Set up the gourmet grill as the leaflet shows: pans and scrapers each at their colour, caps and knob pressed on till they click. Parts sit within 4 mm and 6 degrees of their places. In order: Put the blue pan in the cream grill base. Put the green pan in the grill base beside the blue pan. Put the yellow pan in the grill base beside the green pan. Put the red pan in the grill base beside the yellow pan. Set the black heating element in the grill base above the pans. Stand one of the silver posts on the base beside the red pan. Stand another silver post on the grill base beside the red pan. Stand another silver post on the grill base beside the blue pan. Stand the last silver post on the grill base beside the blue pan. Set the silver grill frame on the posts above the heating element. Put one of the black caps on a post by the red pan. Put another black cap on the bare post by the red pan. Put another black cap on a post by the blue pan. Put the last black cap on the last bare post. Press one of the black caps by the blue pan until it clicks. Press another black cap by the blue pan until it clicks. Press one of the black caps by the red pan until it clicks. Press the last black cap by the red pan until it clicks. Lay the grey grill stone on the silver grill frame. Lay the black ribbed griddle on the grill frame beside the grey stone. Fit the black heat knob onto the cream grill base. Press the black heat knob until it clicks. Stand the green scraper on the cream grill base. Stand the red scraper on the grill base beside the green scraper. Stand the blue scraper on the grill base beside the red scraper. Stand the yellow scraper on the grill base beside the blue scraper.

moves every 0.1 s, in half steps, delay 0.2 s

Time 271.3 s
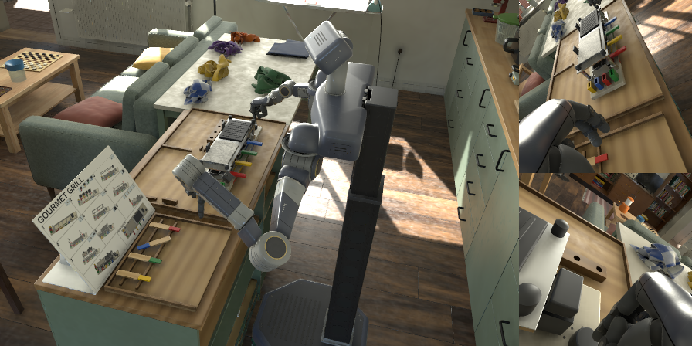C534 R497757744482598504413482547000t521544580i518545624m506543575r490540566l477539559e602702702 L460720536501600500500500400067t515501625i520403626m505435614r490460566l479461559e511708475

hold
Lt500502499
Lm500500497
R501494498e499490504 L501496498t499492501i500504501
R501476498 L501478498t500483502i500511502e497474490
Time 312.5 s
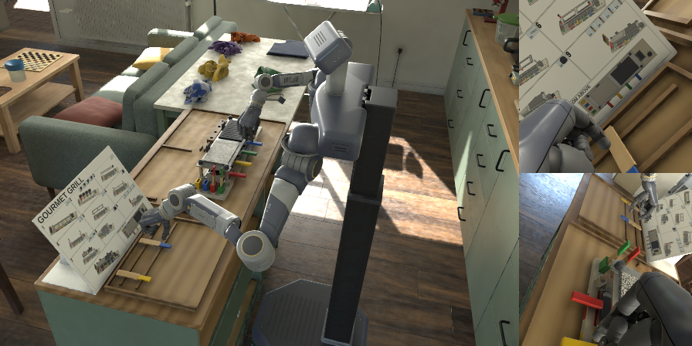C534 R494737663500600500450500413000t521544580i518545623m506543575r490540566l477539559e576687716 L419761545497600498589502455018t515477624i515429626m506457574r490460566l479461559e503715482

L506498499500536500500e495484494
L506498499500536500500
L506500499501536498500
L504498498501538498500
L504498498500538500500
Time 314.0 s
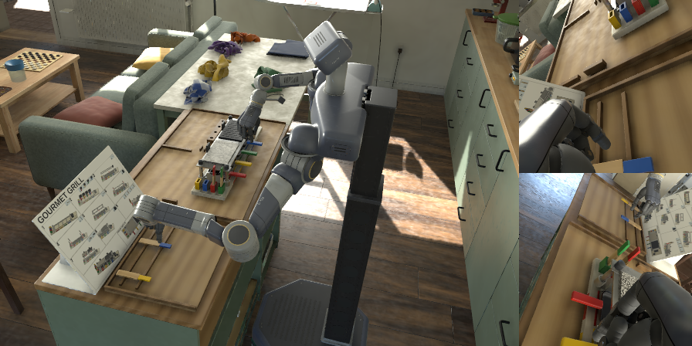C534 R494737663500600500450500413000t521544580i518545623m506543575r490540566l477539559e576687716 L422761545496600501506501400019t515477624i515429626m506457574r490460566l479461559e492710486

L515498496507512532500
L515498496505510534500
L514500498505510534500e554530490
L514500498507510535500e556532494
L515500496507508535500e558536498
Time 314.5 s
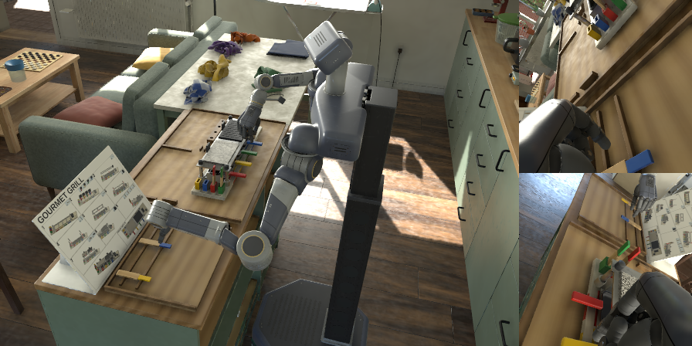C534 R494737663500600500450500413000t521544580i518545623m506543575r490540566l477539559e576687716 L424760544467594508491505401019t515477624i515429626m506457574r490460566l479461559e504718483

L515502496507508535500
L514502498507510535500
L512502497505510534500
L512502497505508534500
L514502495507508535500
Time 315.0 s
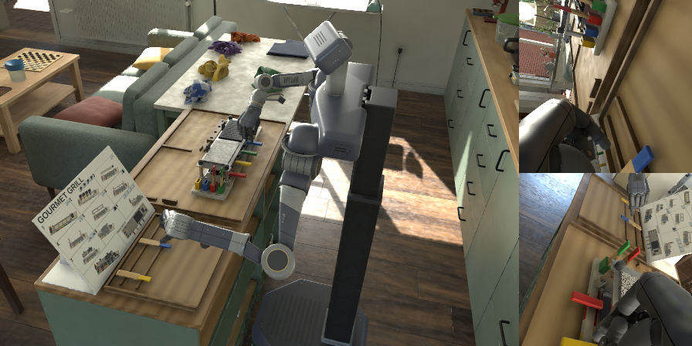C534 R494737663500600500450500413000t521544580i518545623m506543575r490540566l477539559e576687716 L426760544439577518480507402019t515477624i515429626m506457574r490460566l479461559e521729485

L512502497507510535500e549536531
L512504497505510534500e542530530
L510508497505508528500
L507516497503504520500
L504516498502502511500
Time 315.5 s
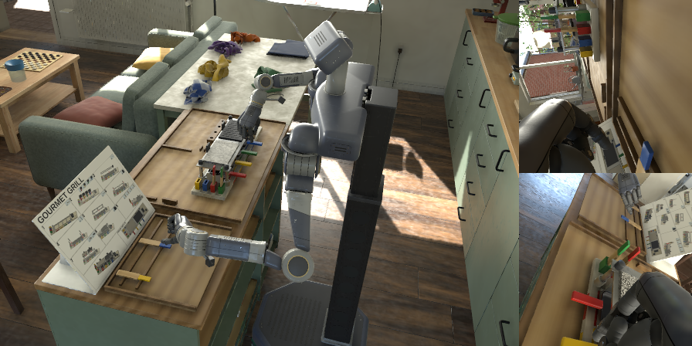C534 R494737663500600500450500413000t521544580i518545623m506543575r490540566l477539559e576687716 L428761543420554527471505404019t515477624i515429626m506457574r490460566l479461559e534739494

L503508500
hold
hold
hold
L501518498t500498500i500503500
L501538498498498499500t500493499i500507499m500500499r500500499l500500499
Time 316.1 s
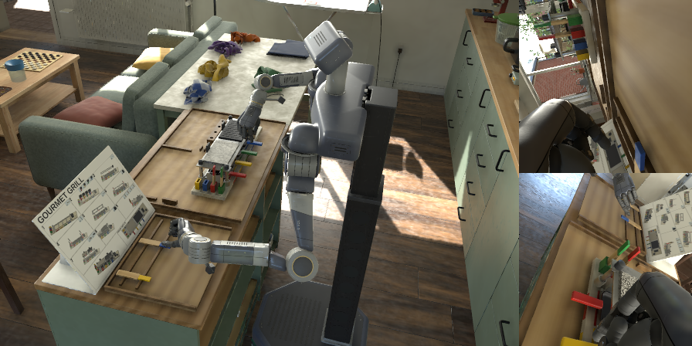C534 R494737663500600500450500413000t521544580i518545623m506543575r490540566l477539559e576687716 L429763543418549528470504405019t515477624i515429626m506457574r490460566l479461559e536741497

L503542500t500498500i500502500m500500501r500500501l500500501
L502536497t500494499i500506499m500500499r500500499l500500499
L501520498t500501500i500499500m500500501r500500501l500500501
Li499499500
Lt500503501
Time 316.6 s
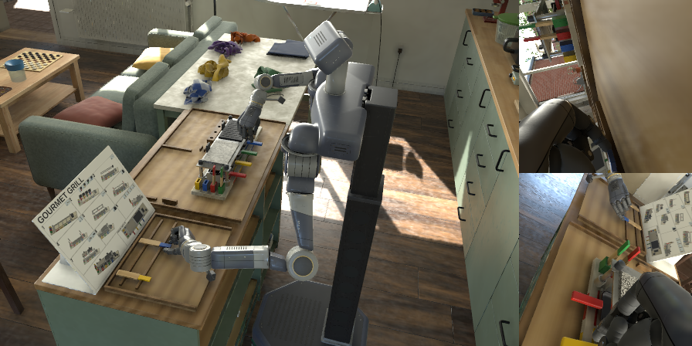C534 R494737663500600500450500413000t521544580i518545623m506543575r490540566l477539559e576687716 L429772542418550527471504404011t515471624i516435625m506457573r490460565l479461559e536744500

L503498500
Lt500497500i500504500
Lt500494500i500505500
Lt500494500i500505500
Lt500496500i501505500
Lt500496500i501505500
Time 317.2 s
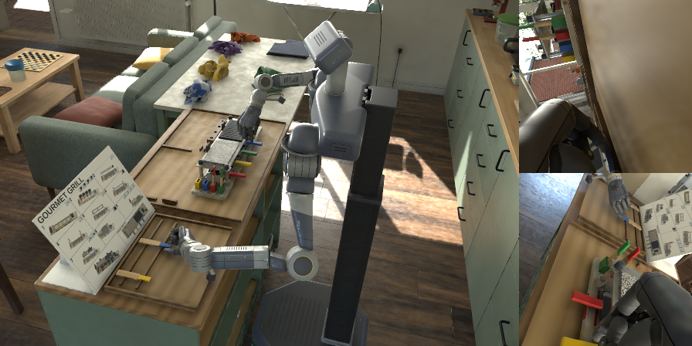C534 R494737663500600500450500413000t521544580i518545623m506543575r490540566l477539559e576687716 L429772543418550527471504404008t515470624i515436625m506457574r490460566l479461560e536744500

Lt500496500i501505500
Lt500498499i500502499
Lt500494498i500506498m500500499r500500499l500500498
Lt501490496i501510496m500500497r500500497l501500497
Lt501488496i502511496
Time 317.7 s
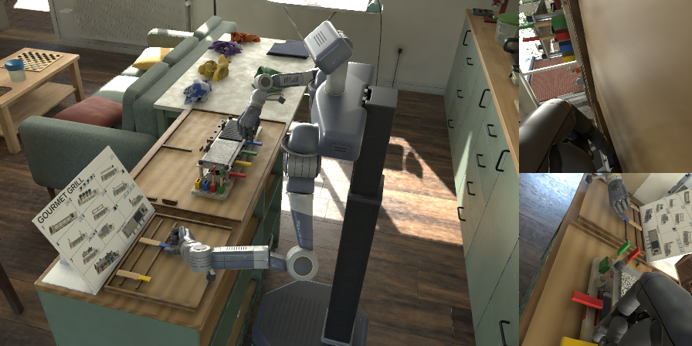C534 R494737663500600500450500413000t521544580i518545623m506543575r490540566l477539559e576687716 L429772543418550527471504404004t515467624i516440626m506457574r490460566l479461560e536744500

Lm500500497r500500497l501499497
Lm500500497r500500497
Lt501489497m500500497l500500498
Li501511497m500500497r500500497l500500498
hold
L501496498m500500497r500500497l500499498
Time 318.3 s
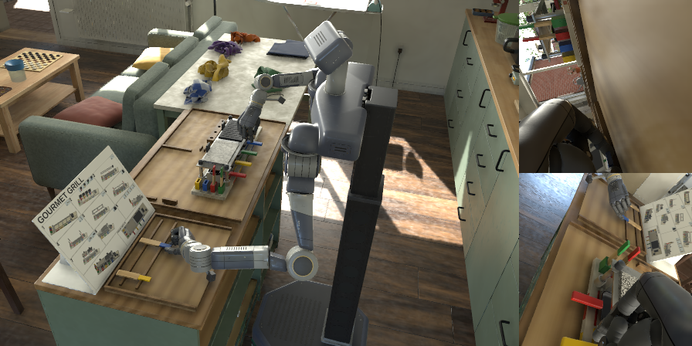C534 R494737663500600500450500413000t521544580i518545623m506543575r490540566l477539559e576687716 L429772543418550527471504404003t515467624i516441625m506456569r490460561l479460555e536744500

L503476500e496490485
L502454504500500497500m500500497r500499498l500499498
L506446519499504487500
L510448537500506476500m500499498r499499499l500499498
L513456547499506470500
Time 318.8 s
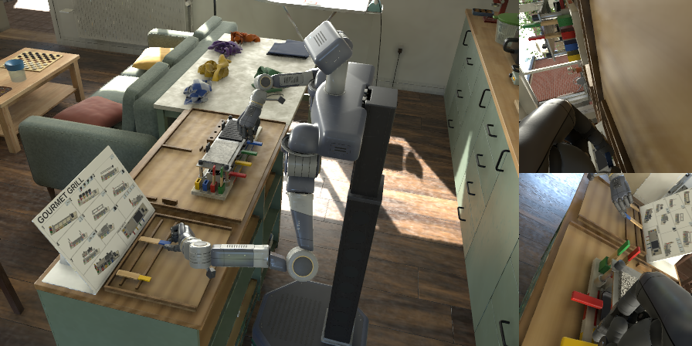C534 R494737663500600500450500413000t521544580i518545623m506543575r490540566l477539559e576687716 L429767543418551527471504404003t515467624i516441625m506456566r491460558l479459553e536742497

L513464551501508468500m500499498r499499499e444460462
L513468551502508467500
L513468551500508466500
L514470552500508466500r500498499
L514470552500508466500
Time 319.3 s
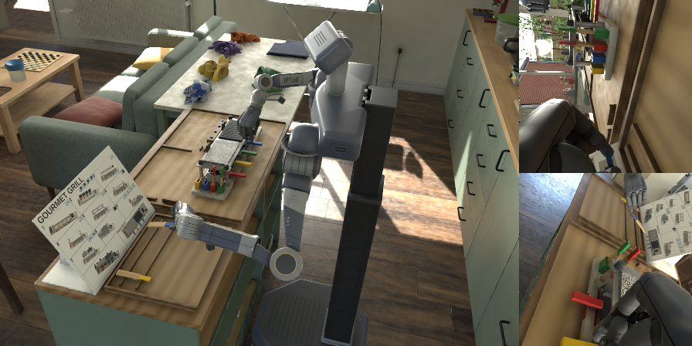C534 R494738663500600500450500413000t521544580i518545623m506543575r490540566l477539559e576687716 L433756557440573532466514407004t515467624i516441625m506455563r490458556l478458551e518730486

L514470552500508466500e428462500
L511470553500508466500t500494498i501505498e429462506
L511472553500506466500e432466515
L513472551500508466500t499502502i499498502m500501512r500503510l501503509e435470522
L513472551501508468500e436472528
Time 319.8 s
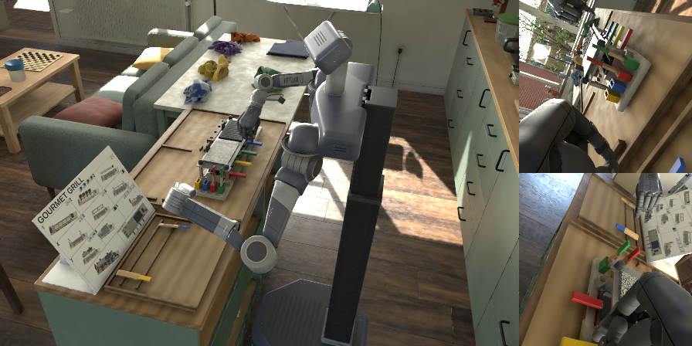C534 R494737663500600500450500413000t521544580i518545623m506543575r490540566l477539559e576687716 L437748572471589535466524409000t516459622i517448623m506455562r490457556l478458551e499720488

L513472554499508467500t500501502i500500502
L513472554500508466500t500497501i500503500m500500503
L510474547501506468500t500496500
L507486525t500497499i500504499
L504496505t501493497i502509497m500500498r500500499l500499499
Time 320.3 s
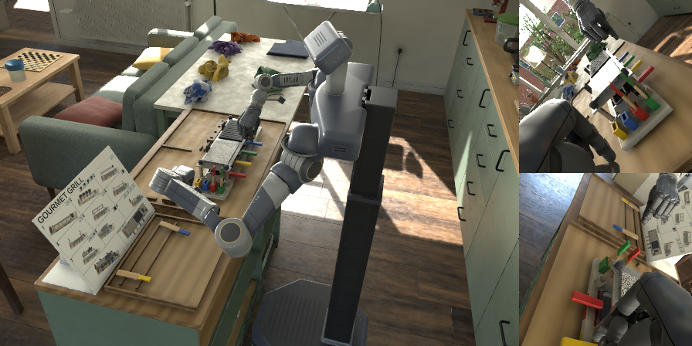C534 R494737663500600500450500413000t521544580i518545623m506543575r490540566l477539559e576687716 L441741587504593536469535412000t515460625i516447626m506456574r490460566l479461560e483713497

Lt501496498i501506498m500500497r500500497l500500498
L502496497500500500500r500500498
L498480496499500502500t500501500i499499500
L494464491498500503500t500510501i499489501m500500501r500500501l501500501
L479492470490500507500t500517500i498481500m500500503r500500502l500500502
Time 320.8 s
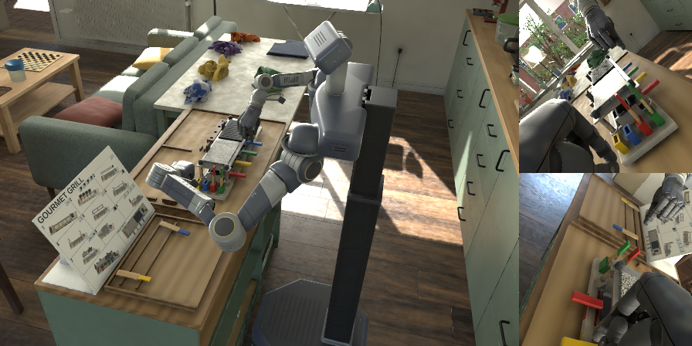C534 R494737663500600500450500413000t521544580i518545623m506543575r490540566l477539559e576687716 L442739589508593535470536412000t515460624i517449625m506456571r490460564l479461558e482712497

L462536450483500513500t500517500i499481500e497484493
L455560440481500516500e500490493
L454568437481498516500r500500501e501496496
L456568441481498516500e501498498
L460566446482500514500e499500502
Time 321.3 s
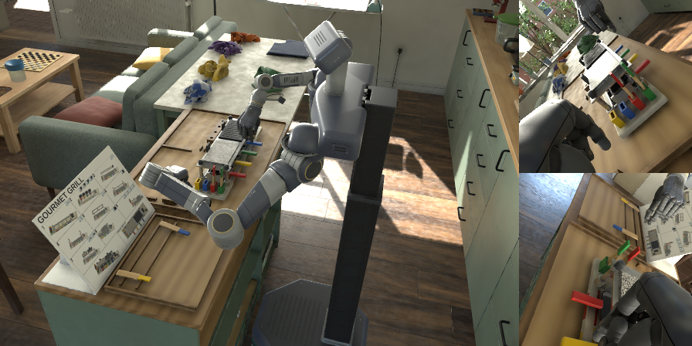C534 R494738663500600500450500413000t521544580i518545623m506543575r490540566l477539559e576687716 L432745577498597523467521408020t515478624i515428626m506456574r490460565l478461560e481709496

L473558463487500511500
L486546482494500505500
L496526495
L501508498
hold
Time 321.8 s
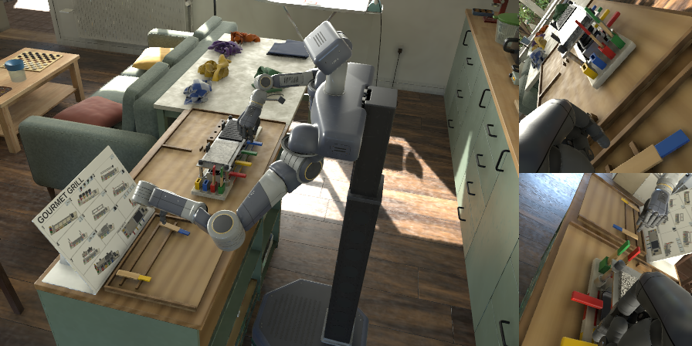C534 R494737663500600500450500413000t521544580i518545623m506543575r490540566l477539559e576687716 L424761567489599512466508406022t515479624i515427626m506456574r490460566l478461560e482711497

hold
L502516501t500498500i500503500
L502534504499498502500t500493499i500507499m500500499r500500499l501499499
L502540504t500498500i500502500m499500500r500501500l501500500
L502534501t500494499i500506499m500500499r500500499l500500499
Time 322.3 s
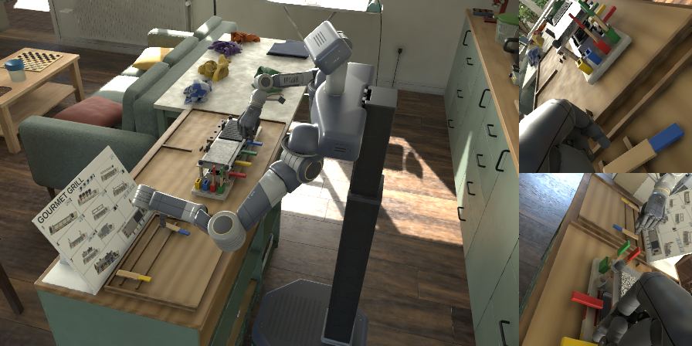C534 R494737663500600500450500413000t521544580i518545623m506543575r490540566l477539559e576687716 L424765567489599512467508406019t515477624i515430626m506457574r490460566l478461560e482713497

L503518500t500501500i499499500m500500501r500500501l500500501
hold
L501498498t500502501
Li500499500
Lt500497500i500504500
Lt500494500
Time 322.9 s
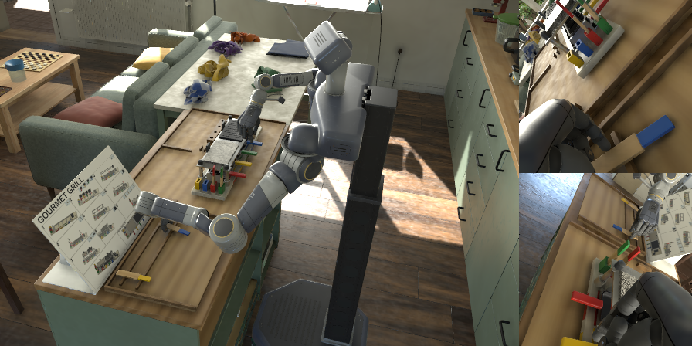C534 R494737663500600500450500413000t521544580i518545623m506543575r490540566l477539559e576687716 L424770567488599512467507406017t515476624i515431625m506457574r490460566l479461560e483715499

Li500504500
Lt500496500i500505500
Lt500496500
Lt500499500i500501500
Lt501495498i501504498m500500499r500500499l500500499
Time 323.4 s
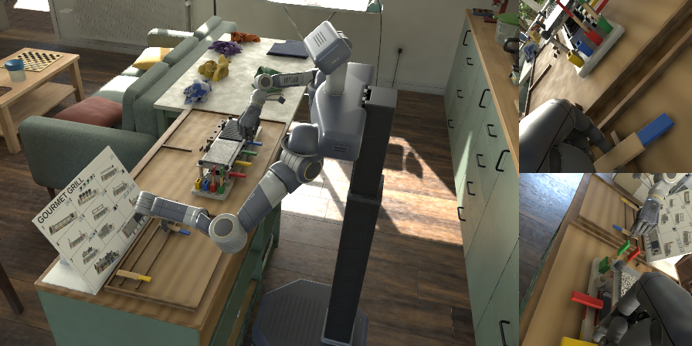C534 R494737663500600500450500413000t521544580i518545623m506543575r490540566l477539559e576687716 L424770567488599512467507406009t515471625i515436626m506457575r490460567l479461560e483715499

Lt501491497i502509497m500500497r500500497l501500497
Lt501489497i502511497
Lm500500497r500500497
Lm500500497r500500497l501500497
Lm500500497
